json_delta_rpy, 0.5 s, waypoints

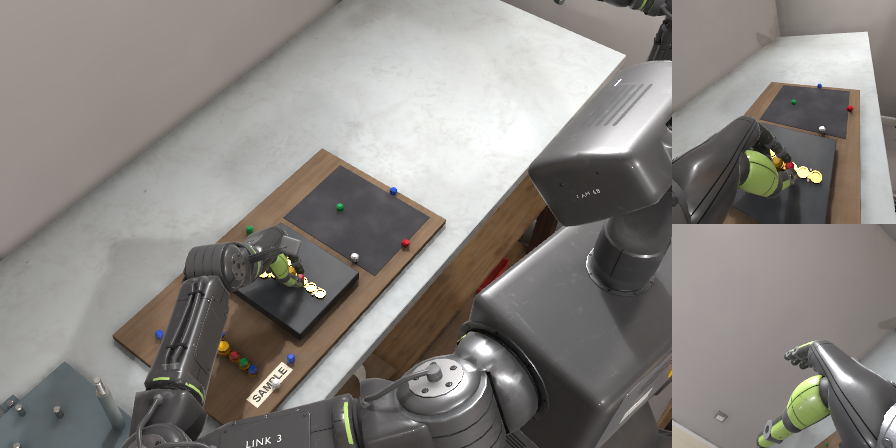R 368 -255 489, 30 95 6, 95 -30 7, 96, tips 15 -12 123, 21 106 124, 4 106 125, -13 107 122, -28 104 102. L 441 109 58, -28 -36 -89, -78 63 -1, 2, tips 15 -34 124, 16 -57 126, 6 -44 67, -10 -41 60, -21 -40 55. Camera -157 536 1093, 48 -41 -78, -65 -76 0

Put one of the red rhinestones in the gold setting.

{"right": {"position": {"x": 0.0, "y": 0.3, "z": 0.1}}, "left": {"position": {"x": 0.6, "y": -2.7, "z": -8.4}, "rotation": {"roll": 0.0, "pitch": 0.1, "yaw": 0.0}, "grip": 0.00, "thumb": {"thumb_x": 1.0, "thumb_y": -6.2, "thumb_z": -1.7}, "index": {"index_x": 0.9, "index_y": 6.0, "index_z": -1.7}, "middle": {"middle_x": -0.1, "middle_y": 0.0, "middle_z": -0.5}, "ring": {"ring_x": -0.1, "ring_y": 0.0, "ring_z": -0.1}, "little": {"little_x": 0.4, "little_y": 0.0, "little_z": 0.1}}}
